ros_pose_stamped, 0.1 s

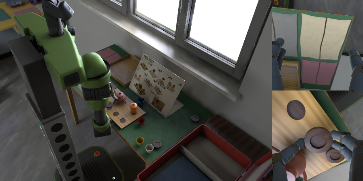R 302 109 63, 0 -1 -100, -87 49 0, 51, tips 0 -34 145, 12 34 147, -12 35 147. L 267 622 224, 0 0 -100, -9 100 0, 126, tips 0 75 145, 12 -74 147, -12 -74 147. Base. Camera -243 -979 1338, 42 59 -69, 81 -58 0
right_pose: {position: {x: 0.3018, y: 0.1089, z: 0.0633}, orientation: {x: 0.502, y: -0.865, z: 0.003, w: 0.001}}
right_gripper: {position: 0.0509}
right_thumb: {thumb_x: 0.0000, thumb_y: -0.0339, thumb_z: 0.1448}
right_index: {index_x: 0.0115, index_y: 0.0337, index_z: 0.1466}
right_middle: {middle_x: -0.0115, middle_y: 0.0346, middle_z: 0.1465}
left_pose: {position: {x: 0.2674, y: 0.6222, z: 0.2238}, orientation: {x: 0.043, y: -0.999, z: 0.001, w: 0.000}}
left_gripper: {position: 0.1261}
left_thumb: {thumb_x: 0.0000, thumb_y: 0.0752, thumb_z: 0.1454}
left_index: {index_x: 0.0115, index_y: -0.0741, index_z: 0.1465}
left_middle: {middle_x: -0.0115, middle_y: -0.0741, middle_z: 0.1465}
base: {forward: 0.0000, left: 0.0000, turn_left: 0.000}

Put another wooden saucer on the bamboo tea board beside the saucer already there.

right_pose: {position: {x: 0.3034, y: 0.1143, z: 0.0497}, orientation: {x: 0.503, y: -0.864, z: 0.001, w: 0.000}}
right_gripper: {position: 0.0359}
right_thumb: {thumb_x: 0.0000, thumb_y: -0.0252, thumb_z: 0.1428}
right_index: {index_x: 0.0115, index_y: 0.0258, index_z: 0.1455}
right_middle: {middle_x: -0.0115, middle_y: 0.0257, middle_z: 0.1449}
left_pose: {position: {x: 0.2675, y: 0.6219, z: 0.2240}, orientation: {x: 0.043, y: -0.999, z: 0.001, w: 0.000}}
base: {forward: 0.0000, left: 0.0002, turn_left: 0.000}
